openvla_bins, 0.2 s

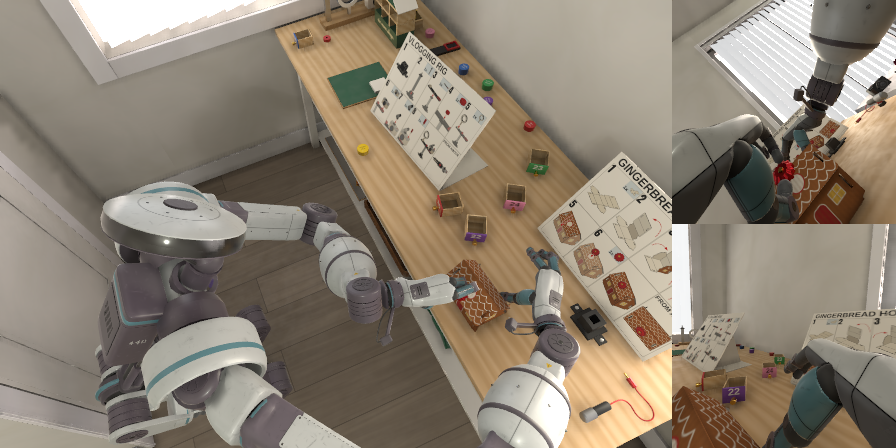R 473 131 1133, -15 -17 97, 55 -83 -6, 115, tips 21 -10 153, 30 125 155, 6 125 154. L 308 166 1083, 74 6 67, -64 37 67, 18, tips 25 -32 133, 26 -84 136, 9 -56 79. Base. Camera 1915, -9 -52 -85

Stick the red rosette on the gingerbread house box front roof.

128 128 128 128 128 128 246 128 128 128 128 128 128 128 128 128 131 129 131 128 128 128 7 128 128 128 128 128 128 128 128 128 128 128 128
